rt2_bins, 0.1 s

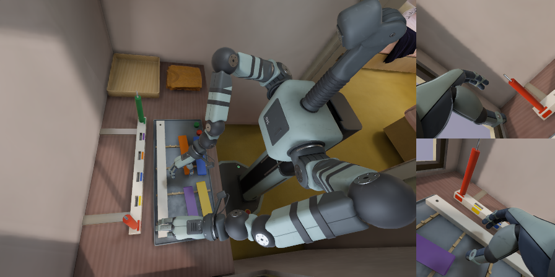R 473 110 937, -3 35 -94, 100 6 -1, 57, tips 12 5 105, 20 74 105, 5 74 105, -9 34 56. L 524 320 1104, 42 -9 -90, -91 1 -42, 62, tips 13 -2 105, 20 -76 105, 5 -77 105, -9 -34 55. Base. Camera 546 391 1727, -22 -49 -84, -98 11 19

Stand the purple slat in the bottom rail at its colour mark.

0 121 143 119 130 127 131 75 128 128 128 128 128 128 128 128 128 128 128 128 128 128 128 128 128 128 59 128 128 128 128 128 128 128 128 128 128 128 128 128 128 128
